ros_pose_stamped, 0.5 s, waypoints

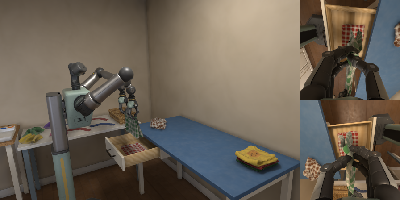R 470 -95 1084, 5 3 -100, -100 0 -5, 0, tips 0 -4 141, 23 7 144, 0 14 146, -23 7 145. L 467 118 1085, 5 -3 -100, 100 1 5, 1, tips 0 3 142, 23 -1 143, 0 -16 147, -23 -7 145. Base. Camera -110 -1583 1559, 44 88 -21, 89 -45 -5
right_pose: {position: {x: 0.4698, y: -0.0948, z: 1.0843}, orientation: {x: -0.708, y: 0.705, z: -0.009, w: 0.027}}
right_gripper: {position: 0.0002}
right_thumb: {thumb_x: 0.0000, thumb_y: -0.0043, thumb_z: 0.1409}
right_index: {index_x: 0.0230, index_y: 0.0072, index_z: 0.1442}
right_middle: {middle_x: 0.0000, middle_y: 0.0136, middle_z: 0.1460}
right_ring: {ring_x: -0.0230, ring_y: 0.0072, ring_z: 0.1447}
left_pose: {position: {x: 0.4665, y: 0.1181, z: 1.0853}, orientation: {x: 0.703, y: 0.710, z: 0.005, w: 0.029}}
left_gripper: {position: 0.0009}
left_thumb: {thumb_x: 0.0000, thumb_y: 0.0030, thumb_z: 0.1418}
left_index: {index_x: 0.0230, index_y: -0.0007, index_z: 0.1431}
left_middle: {middle_x: 0.0000, middle_y: -0.0156, middle_z: 0.1474}
left_ring: {ring_x: -0.0230, ring_y: -0.0065, ring_z: 0.1451}
base: {forward: 0.0000, left: 0.0000, turn_left: 0.000}

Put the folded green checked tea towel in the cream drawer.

right_pose: {position: {x: 0.3876, y: -0.0798, z: 0.9312}, orientation: {x: -0.707, y: 0.707, z: 0.007, w: 0.009}}
right_gripper: {position: 0.0000}
right_thumb: {thumb_x: 0.0000, thumb_y: 0.0093, thumb_z: 0.1333}
right_index: {index_x: 0.0230, index_y: 0.0019, index_z: 0.1418}
right_middle: {middle_x: 0.0000, middle_y: 0.0011, middle_z: 0.1413}
right_ring: {ring_x: -0.0230, ring_y: 0.0006, ring_z: 0.1417}
left_pose: {position: {x: 0.3839, y: 0.1359, z: 0.9321}, orientation: {x: 0.700, y: 0.714, z: -0.012, w: 0.011}}
left_gripper: {position: 0.0000}
left_thumb: {thumb_x: 0.0000, thumb_y: -0.0129, thumb_z: 0.1326}
left_index: {index_x: 0.0230, index_y: 0.0023, index_z: 0.1410}
left_middle: {middle_x: 0.0000, middle_y: 0.0004, middle_z: 0.1408}
left_ring: {ring_x: -0.0230, ring_y: 0.0027, ring_z: 0.1409}
